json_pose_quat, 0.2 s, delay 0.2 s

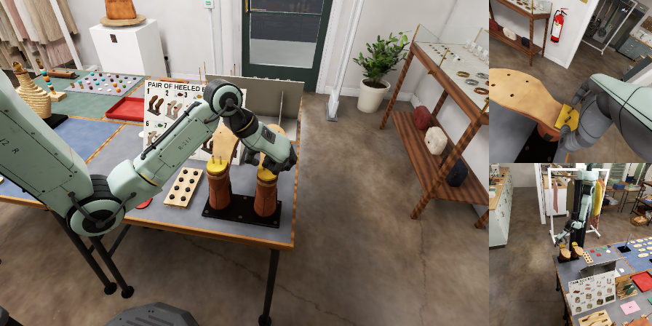R 455 -358 222, 19 9 -98, 9 -99 -7, 35, tips 20 19 137, 20 93 139, 8 54 76, -13 51 68. Base. Camera -103 -450 714, 73 21 -65, 29 -96 1
{"arm": {"position": [0.455, -0.358, 0.222], "rotation": [0.042, -0.994, -0.042, -0.096], "gripper": 0.035, "thumb": [0.020, 0.019, 0.137], "index": [0.020, 0.093, 0.139], "middle": [0.008, 0.054, 0.076], "ring": [-0.013, 0.051, 0.068]}, "base": [0.000, 0.000, 0.000]}

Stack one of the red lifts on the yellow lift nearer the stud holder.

{"arm": {"position": [0.451, -0.331, 0.259], "rotation": [0.044, -0.992, -0.073, -0.093], "gripper": 0.036, "thumb": [0.021, 0.019, 0.135], "index": [0.020, 0.094, 0.138], "middle": [0.008, 0.053, 0.088], "ring": [-0.013, 0.049, 0.079]}}
